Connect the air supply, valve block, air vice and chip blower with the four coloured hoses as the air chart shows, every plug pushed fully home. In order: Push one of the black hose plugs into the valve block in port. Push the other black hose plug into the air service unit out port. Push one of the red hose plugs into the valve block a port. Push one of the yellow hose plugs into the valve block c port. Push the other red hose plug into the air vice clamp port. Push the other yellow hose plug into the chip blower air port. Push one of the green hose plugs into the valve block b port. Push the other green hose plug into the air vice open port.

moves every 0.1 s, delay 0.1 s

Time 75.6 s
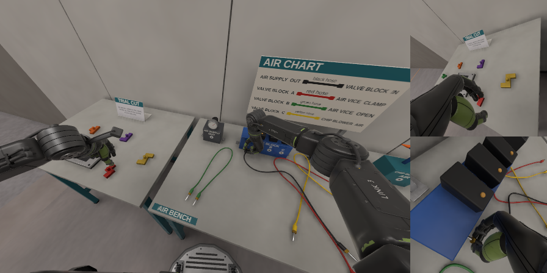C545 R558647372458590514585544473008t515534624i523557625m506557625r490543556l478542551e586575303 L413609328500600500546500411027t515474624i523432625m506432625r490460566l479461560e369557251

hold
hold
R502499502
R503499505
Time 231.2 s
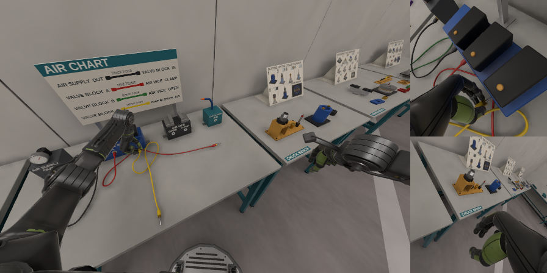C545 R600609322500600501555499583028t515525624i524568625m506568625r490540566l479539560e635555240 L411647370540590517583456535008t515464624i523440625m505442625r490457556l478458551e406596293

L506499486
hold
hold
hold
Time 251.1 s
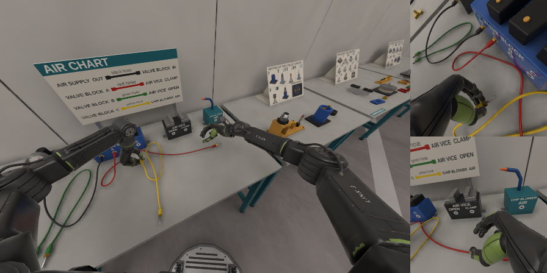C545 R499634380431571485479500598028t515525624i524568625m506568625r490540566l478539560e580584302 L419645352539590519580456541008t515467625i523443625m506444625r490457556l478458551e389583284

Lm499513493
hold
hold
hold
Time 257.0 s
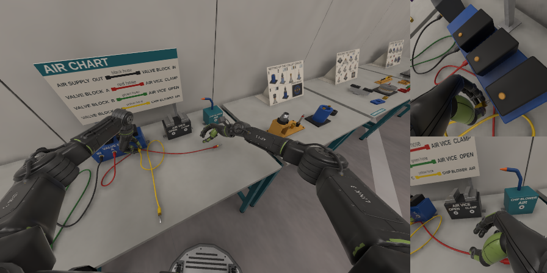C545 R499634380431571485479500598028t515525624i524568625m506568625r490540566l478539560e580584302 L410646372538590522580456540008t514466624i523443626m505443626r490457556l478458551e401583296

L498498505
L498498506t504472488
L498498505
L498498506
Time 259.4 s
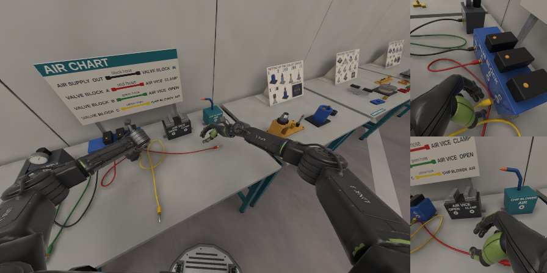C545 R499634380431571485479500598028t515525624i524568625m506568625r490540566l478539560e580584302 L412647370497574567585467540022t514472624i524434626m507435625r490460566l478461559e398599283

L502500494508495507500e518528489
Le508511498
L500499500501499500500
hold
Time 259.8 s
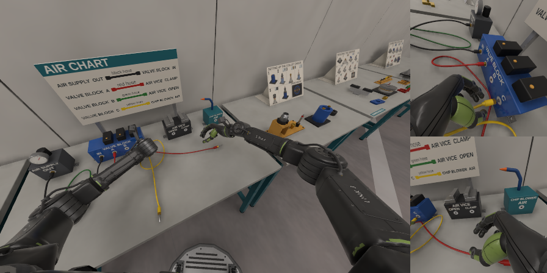C545 R499634380431571485479500598028t515525624i524568625m506568625r490540566l478539560e580584302 L412647369487567574585469542022t514472624i524434626m507435625r490460566l478461559e402606280

Lt501496500i500506500m500505500
L501500498
L500500498t500496500i500506500m500505500e504504499
L500500498t500496500i500506500m500505500
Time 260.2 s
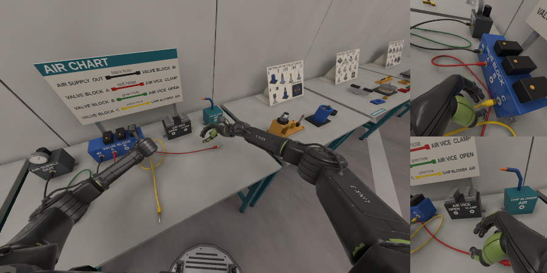C545 R499634380431571485479500598028t515525624i524568625m506568625r490540566l478539560e580584302 L412648369487566574585469543015t515469624i524439626m507439625r490460566l478461559e403607279

Lt500496500i500506500m500505500
Lt500496500i500506500m500505500
Lt500496500i500507499m500506499
Lt500496500i500502499m500506500
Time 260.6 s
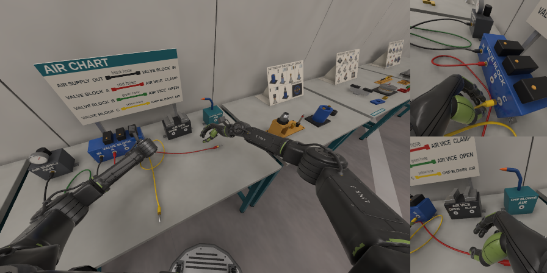C545 R499634380431571485479500598028t515525624i524568625m506568625r490540566l478539560e580584302 L412648368487566574585469543005t515465624i524445626m507444626r490460566l478461559e403608279

Lt500495500m500505500
L500498501t500494500m500506500
L499498503t500492499m499506499e505504501
L498498506t501488496i499504499m499506497e508505502
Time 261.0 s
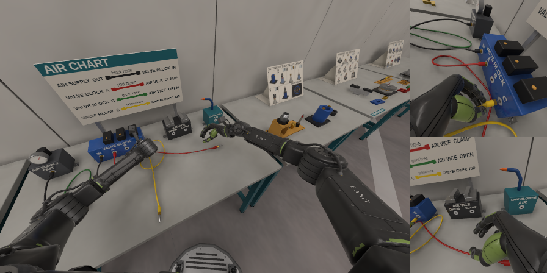C545 R499634380431571485479500598028t515525624i524568625m506568625r490540566l478539560e580584302 L412648369488567574585469543002t514465626i524446625m507448627r490460566l478461559e403608279

L496498509t502487496i499505499m499507497r500500499l500500499e508503504
L494498511r500500498e508502505
L493498513l501500498e508502506
L492498516m499506497e509501507
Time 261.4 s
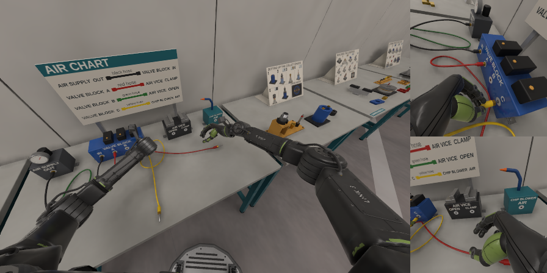C545 R499634381431571486480500598028t515525624i524568625m506568625r490540566l478539560e579584304 L410648371488567573585469543001t514464625i524449625m507449626r490460564l478461558e406610280

L491498518e509501507
L494499514e508501506
L495499513e507502505
L494499513e506500505
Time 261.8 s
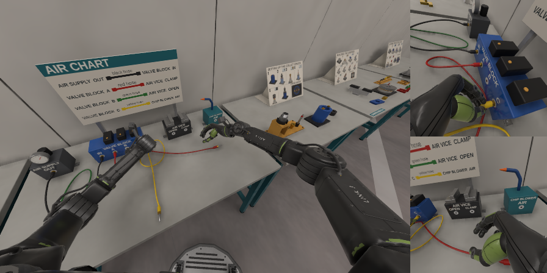C545 R499634381431571486480500598028t515525624i524568625m506568625r490540566l478539560e579584304 L409647374488568573585469543000t513464625i524449625m506449626r490460564l479461557e408611282

hold
hold
hold
L497499508
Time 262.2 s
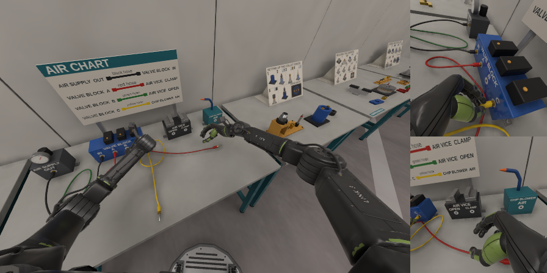C545 R499634381431571486480500598028t515525624i524568625m506568625r490540566l478539560e579584304 L409647374488568573585469543001t513464625i524448625m506449626r490460564l479461557e408612282

L499499505t502492498i499499500m500501499e505504499
L500500502t502502499i501492500m501492499r500500501l500500501e506507497
L501499498t502509499i500486500m501485499r500500502l500500502e505507496
L502498497t501511499i501485500m500484500e505505497
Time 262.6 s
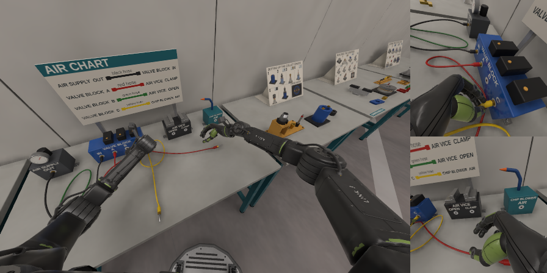C545 R499634381431571485479500598028t515525624i524568625m506568625r490540566l478539560e579584303 L410647373488567573585469542005t514464625i524444625m506445625r490460564l479461558e410614278

L503494494t500510500i499489500m500489500l500500502e505505496
L506483488t500505500i499496500m500496500e506508494
L509474484500501501500t500501500i499500500e509510493
L511474485498503501500m500501500e509509494
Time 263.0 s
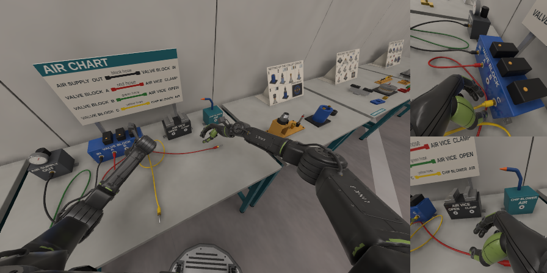C545 R499634380431571485479500598028t515525624i524568625m506568625r490540566l478539560e580584302 L412643369488567574585469542028t515475624i524431625m506431625r490460566l479461560e413617274

L511479489497507501500e507506497
L509487495495511501500
L507493498493515501500
L506495499492517501500
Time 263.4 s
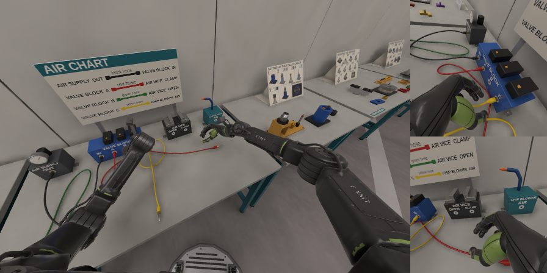C545 R499634380431571485479500598028t515525624i524568625m506568625r490540566l478539560e580584302 L416636365497571570590472532027t515474624i524432625m506432625r490460566l479461560e412618273

L507496499492517501500
L508496499492517501500
L509497500492517501500
L509497501492517502500
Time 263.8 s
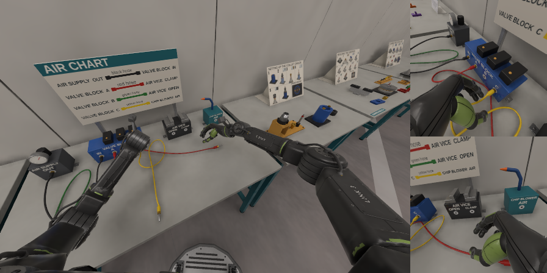C545 R499634380431571485479500598028t515525624i524568625m506568625r490540566l478539560e580584302 L420635365513579560597477511027t515474624i524432625m506432625r490460566l479461560e408615273

L509497500492516502500
L509498500493516503500
L509498500494517504500e492491505
L510498500494517505500e492490506
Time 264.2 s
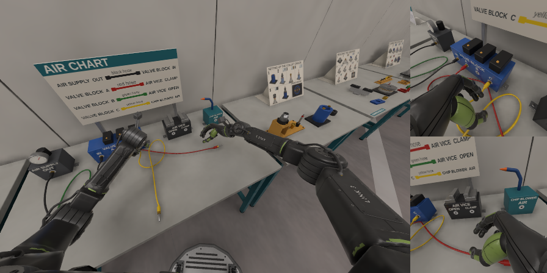C545 R499634380431571485479500598028t515525624i524568625m506568625r490540566l478539560e580584302 L424635365522586545597481488027t515474624i524432625m506432625r490460566l479461560e404612275

L510498500493517505500
L510499501493516505500
L509499501494516505500
L510499500494517505500
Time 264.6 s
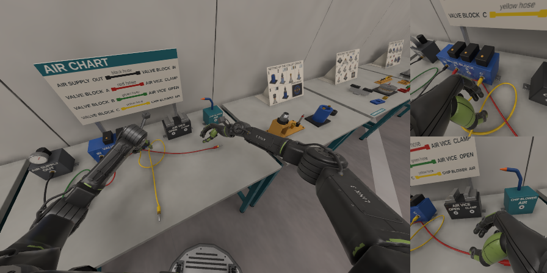C545 R499634380431571485479500598028t515525624i524568625m506568625r490540566l478539560e580584302 L428635365525592530593486465027t515474624i524432625m506432625r490460566l479461560e403608277

L510499500494517505500
L510500500495517505500
L510500500496516506500
L511500500496516507500
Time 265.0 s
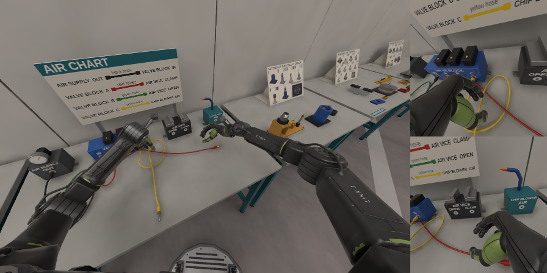C545 R499634380431571485479500598028t515525624i524568625m506568625r490540566l478539560e580584302 L432635365523596515582489443027t515474624i524432625m506432625r490460566l479461560e402606280

L511499500497517507500
L511500499497517507500
L511501499497516508500
L511501500497516508500
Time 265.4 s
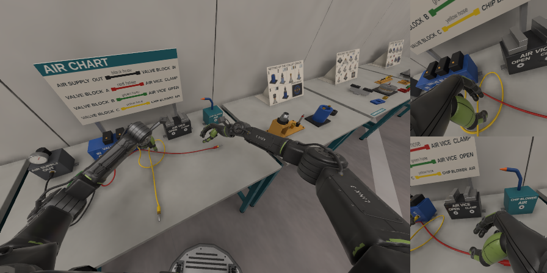C545 R499634380431571485479500598028t515525624i524568625m506568625r490540566l478539560e580584302 L437636365515599505565494425027t515474624i524432625m506432625r490460566l479461560e402604282

L511501500497517507500
L511500499498517507500e499493506
L510501499498515507500
L506500499499509504500
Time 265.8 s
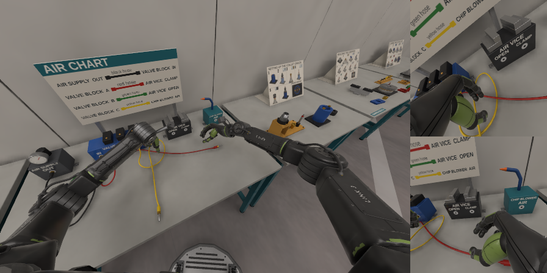C545 R499634380431571485479500598028t515525624i524568625m506568625r490540566l478539560e580584302 L441637365503600499545498411027t515474624i524432625m506432625r490460566l479461560e402602284

hold
hold
L500498499500500500500
hold
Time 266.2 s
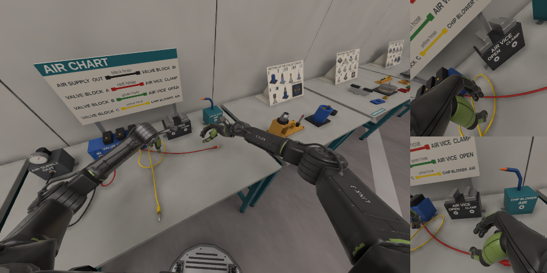C545 R499634380431571485479500598028t515525624i524568625m506568625r490540566l478539560e580584302 L442637365501600498540498408027t515474624i524432625m506432625r490460566l479461560e402602284

hold
B503495500
B508487500
B513477500
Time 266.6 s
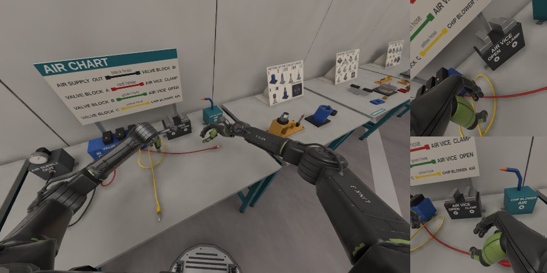C545 R500634381431571486479500598028t515525624i524568625m506568625r490540566l478539560e583584303 L442637365502600498540498408027t515474624i524432625m506432625r490460566l479461560e404602286

B519467500
B524459500
B527452501
B530448501
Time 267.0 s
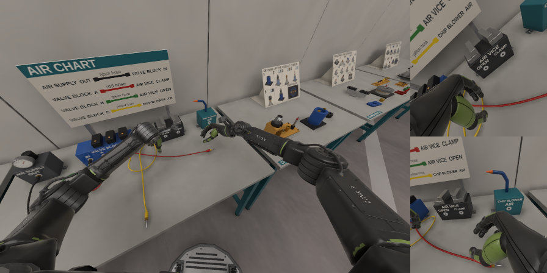C545 R500634381431571486480500598028t515525624i524568625m506568625r490540566l478539560e584584304 L443637365501600498540498408027t515474624i524432625m506432625r490460566l479461560e406602287

B531446500
L499499498 B531445500
B531446501
B529449501
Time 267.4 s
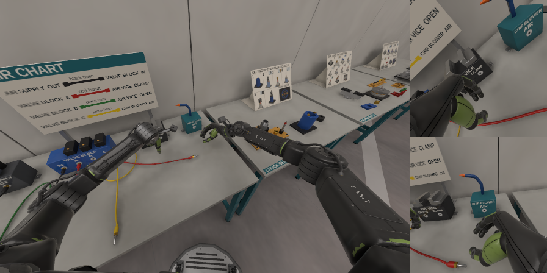C545 R499634380431571485479500598028t515525624i524568625m506568625r490540566l478539560e583584304 L442637365501600498540498408027t515474624i524432625m506432625r490460566l479461560e405602286

B527453500
B523460500
B518468500
B513477500
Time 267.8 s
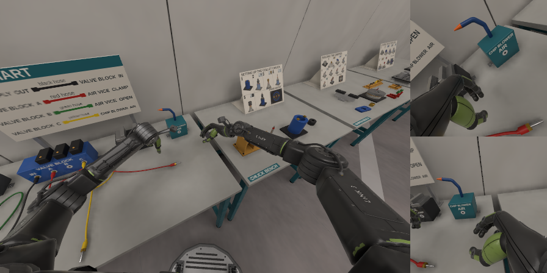C545 R499634380430570485479500598028t515525624i524568625m506568625r490540566l478539560e581583302 L441637364501600498540498408027t515474624i524432625m506432625r490460566l479461560e402601284

B508488500
hold
hold
hold
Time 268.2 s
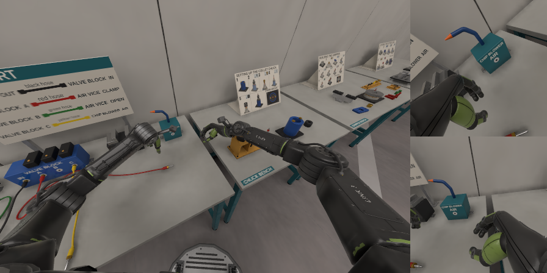C545 R499634380431571485479500598028t515525624i524568625m506568625r490540566l478539560e579583302 L441637364501600498540498408027t515474624i524432625m506432625r490460566l479461560e401601283

hold
hold
hold
hold
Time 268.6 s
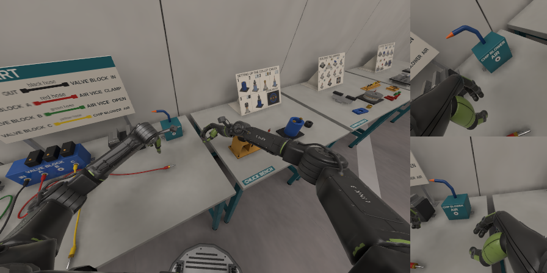C545 R499634380431571485480500598028t515525624i524568625m506568625r490540566l478539560e580584302 L442637365501600498540498408027t515474624i524432625m506432625r490460566l479461560e402602284

hold
hold
hold
hold
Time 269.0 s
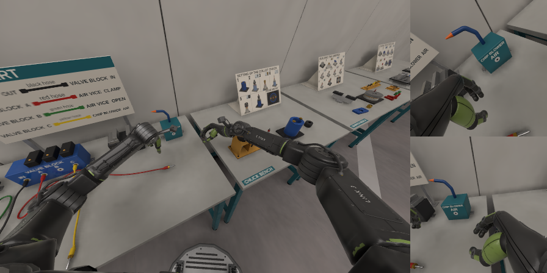C545 R499634380431571485479500598028t515525624i524568625m506568625r490540566l478539560e580584302 L442637365501600498540498408027t515474624i524432625m506432625r490460566l479461560e402602284

hold
hold
hold
hold
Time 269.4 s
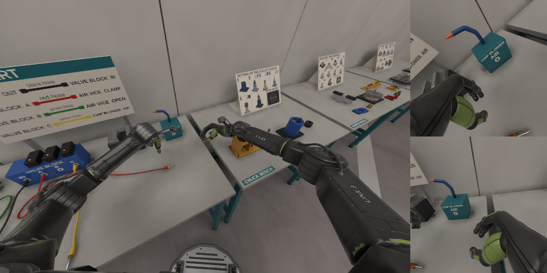C545 R499634380431571485479500598028t515525624i524568625m506568625r490540566l478539560e580584302 L442637365501600498540498408027t515474624i524432625m506432625r490460566l479461560e402602284

hold
hold
hold
hold
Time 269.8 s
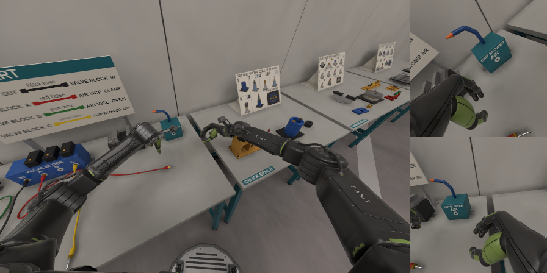C545 R499634380431571485479500598028t515525624i524568625m506568625r490540566l478539560e580584302 L442637365501600498540498408027t515474624i524432625m506432625r490460566l479461560e402602284

hold
hold
L502500497
L507507489500501500500
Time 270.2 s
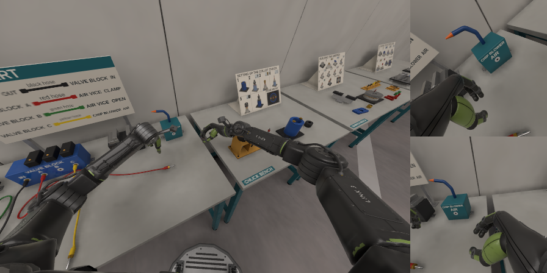C545 R499634380431571485479500598028t515525624i524568625m506568625r490540566l478539560e580584302 L442637365501600498540498408027t515474624i524432625m506432625r490460566l479461560e402602284

L513515480500502500500
L515518476499502500500
L515518476499503500500
L515519477
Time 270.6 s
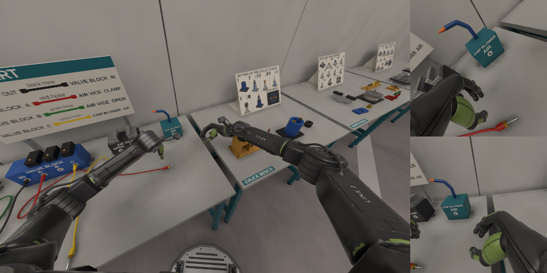C545 R499634380431571485479500598028t515525624i524568625m506568625r490540566l478539560e580584302 L447644357501600497538497407027t515474624i524432625m506432625r490460566l479461560e402606279

L513520479499502500500
L509519486
L503517494500501500500
L501512498
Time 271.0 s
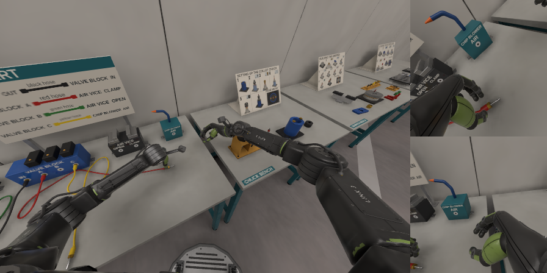C545 R499634380431571485479500598028t515525624i524568625m506568625r490540566l478539560e580584302 L451653350501600496535496406027t515474624i524432625m506432625r490460566l479461560e402610275

L500507500
hold
L501500499
hold
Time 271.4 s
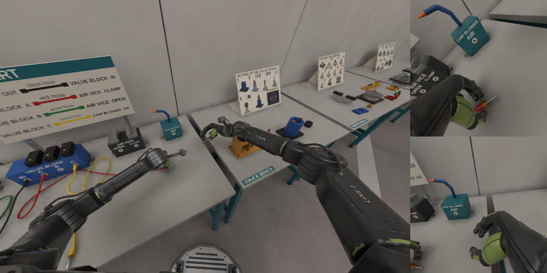C545 R499634380431571485479500598028t515525624i524568625m506568625r490540566l478539560e580584302 L451656350501600497535496406027t515474624i523432625m506432625r490460566l479461560e403610275

hold
hold
hold
L500501498t500497500i500503500m500503500
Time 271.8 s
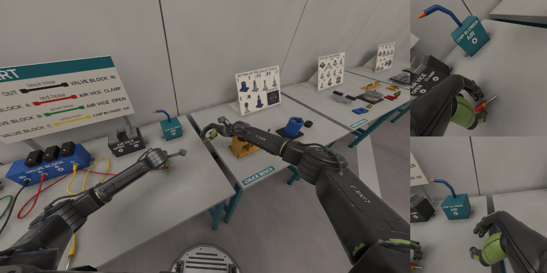C545 R499634380431571485479500598028t515525624i524568625m506568625r490540566l478539560e580584302 L451656350501600497535496406027t515474624i523432625m506432625r490460566l479461560e403610275

Lt500496500i500505500m500504500
Lt500496500m500505500
Lt500496500i500505500m500505500
Lt500496500i500505500m500505500
